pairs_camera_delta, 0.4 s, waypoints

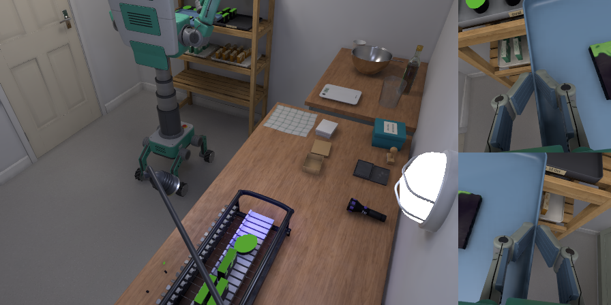R -106 -929 2359, 34 6 94, 90 28 -34, 4. L -426 -1027 2482, 34 6 94, 90 27 -34, 4. Base. Camera 1925, -1 -77 -64

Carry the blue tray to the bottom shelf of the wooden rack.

R: position x=+1 y=+82 z=+67 rotation rx=+0.3 ry=+0.0 rz=+0.1 grip=-3 | L: position x=+1 y=+82 z=+67 rotation rx=+0.0 ry=-0.1 rz=+0.1 grip=-3 | base forward=+0 left=+0 turn_left=+0.0
